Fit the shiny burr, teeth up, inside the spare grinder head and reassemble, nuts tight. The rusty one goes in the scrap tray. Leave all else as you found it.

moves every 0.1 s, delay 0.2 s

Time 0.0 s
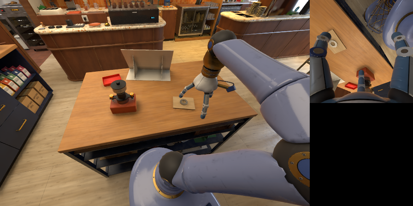C548 R548598338500600500413500450142t500418647i571541647m429541647e554544258 E470548

hold
B502504500
B506514500
B511528500
B515540500
B519549500
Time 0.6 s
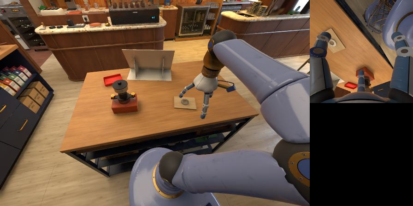C548 R548598338500600500414500450142t500418647i571541647m429541647e553544258 E470548

B521553501
B522555501
B521553500
B518545500
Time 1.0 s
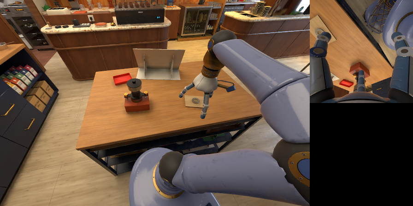C548 R548598338500600500414500450142t500418647i571541647m429541647e557544258 E470548

B514535500
B509522500
hold
hold
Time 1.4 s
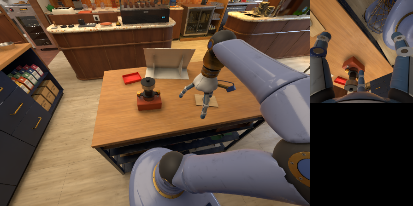C548 R548598338500600500414500450142t500418647i571541647m429541647e555544258 E470548

hold
hold
hold
hold
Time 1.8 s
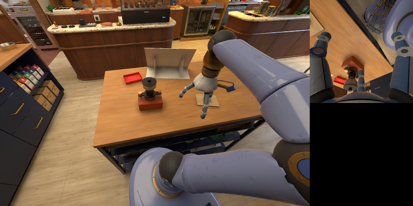C548 R548598338500600500414500450142t500418647i571541647m429541647e554544258 E470548

R494499506500505500500t500504500i497498500m503498500
R485499513500511500500t500509500i492495500m508495500
R475499522500520500500t500512500i490494500m510494500
R468498529500528500500t500510500i491495500m509495500
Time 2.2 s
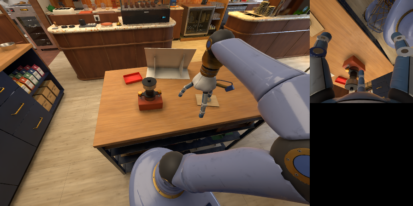C548 R545598341500600500410500457139t500422647i567539647m433539647e550542260 E470548

R462497534500536500500t500507500i491495500m509495500
R459497537501542500500t500506500i497498500m503498500
R459497537501544500500t500505500i497498500m503498500
R459497537501545501500t500501500i496498500m504498500
